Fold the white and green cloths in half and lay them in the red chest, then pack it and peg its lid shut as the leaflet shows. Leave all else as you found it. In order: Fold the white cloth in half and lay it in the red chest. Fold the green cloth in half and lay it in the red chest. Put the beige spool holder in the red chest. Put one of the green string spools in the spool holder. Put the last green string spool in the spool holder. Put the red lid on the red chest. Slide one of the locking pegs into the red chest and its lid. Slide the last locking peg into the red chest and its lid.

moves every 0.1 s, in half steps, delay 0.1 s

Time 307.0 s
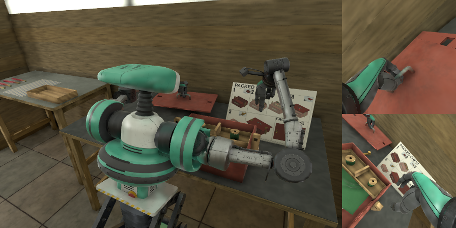C528 R586599446500600500526500597052t515513624i524580625m506581625r490541566l479539559e577607362 L514649603510598515445517418000t516454623i521446625m505452622r488453621l472448609e429607523

L500494497
Lr501502499
Lt502466479
L499472496e497484500
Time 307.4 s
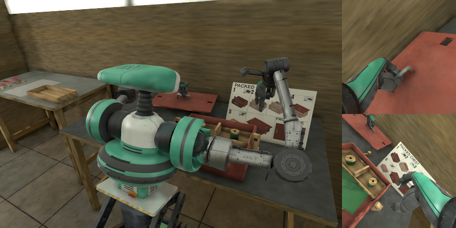C528 R586599446500600500526500597052t515513624i524580625m506581625r490541566l479539559e577607362 L514650603510598515445517418000t516454623i521446625m505452622r488453620l472448609e429607523

L500442493t501466479e496470498
L498412484i498526487e492462499
L500398473500502500500e486458495
L500396460e485454496
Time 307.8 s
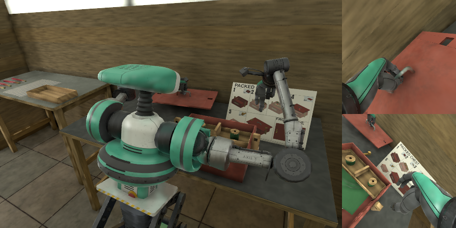C528 R586599446500600500526500597052t515513624i524580625m506581625r490541566l479539559e577608362 L514640602510598515445518418000t516454623i521446625m505452622r488453620l472448609e428602523

L503400450499504498500e482456496
L503408440e475456493
L503412430498504501500
L502420422
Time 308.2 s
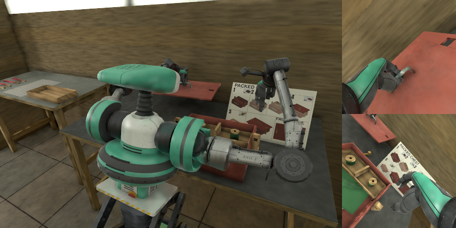C528 R586599446500600500526500597052t515513624i524580625m506581625r490541566l479539559e577607362 L515620592511598514444518419000t516454623i521446625m505452622r488453620l472447609e424593522

L505424416500504500500
L505432412
L505436409497502500500
L506442406497504500500e489466488
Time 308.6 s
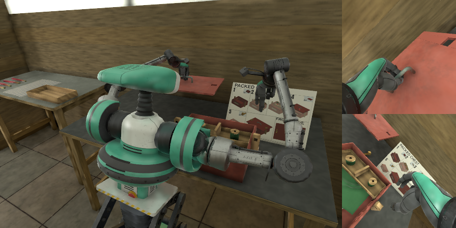C528 R586599446500600500526500597052t515513624i524580625m506581625r490541566l479539559e577607362 L516606575511598514442518421000t516454623i521446625m505452622r488453620l472447609e419586520

L504446405e488466487
L505450402498502501500r500501500e492468486
L505452399498504501500t500466480e499468486
L507456398e502472486
